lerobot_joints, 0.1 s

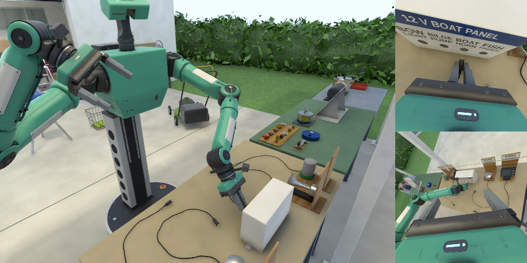R joints 53 62 -5 119 -84 89 33, 521 -335 544, 58 56 -60, 38 -83 -41, 110. L joints 74 6 -104 67 -137 59 81, 744 -33 54, 58 0 -81, 0 -100 0, 12. Torso joints 660. Base. Camera 1044 -608 696, -60 66 -45, 75 66 -2
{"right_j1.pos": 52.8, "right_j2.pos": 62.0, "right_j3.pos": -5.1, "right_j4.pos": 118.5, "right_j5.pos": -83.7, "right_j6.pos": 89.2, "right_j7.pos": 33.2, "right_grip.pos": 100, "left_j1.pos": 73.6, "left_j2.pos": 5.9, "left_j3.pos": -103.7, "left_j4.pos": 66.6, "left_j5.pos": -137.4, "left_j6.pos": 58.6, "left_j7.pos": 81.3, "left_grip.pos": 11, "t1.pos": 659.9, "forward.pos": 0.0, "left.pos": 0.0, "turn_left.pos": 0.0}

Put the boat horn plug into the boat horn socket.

{"right_j1.pos": 52.8, "right_j2.pos": 62.0, "right_j3.pos": -5.1, "right_j4.pos": 118.5, "right_j5.pos": -83.7, "right_j6.pos": 89.2, "right_j7.pos": 33.2, "right_grip.pos": 100, "left_j1.pos": 73.6, "left_j2.pos": 5.1, "left_j3.pos": -103.3, "left_j4.pos": 63.9, "left_j5.pos": -136.3, "left_j6.pos": 57.3, "left_j7.pos": 78.9, "left_grip.pos": 0, "t1.pos": 659.9, "forward.pos": 0.1, "left.pos": -0.1, "turn_left.pos": 0.0}
